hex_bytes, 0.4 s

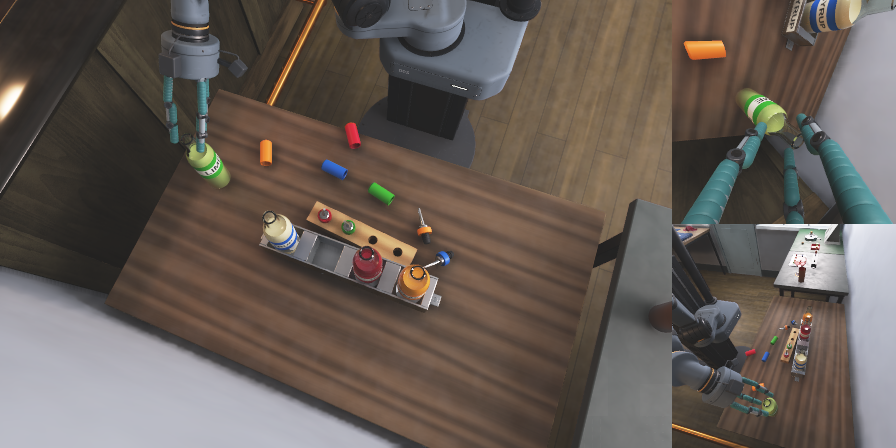R -360 796 443, -24 78 -58, 65 -32 -69, 55. Camera 984, -8 95 30, 100 8 0

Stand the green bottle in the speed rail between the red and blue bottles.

8027FE81E800800800FFF
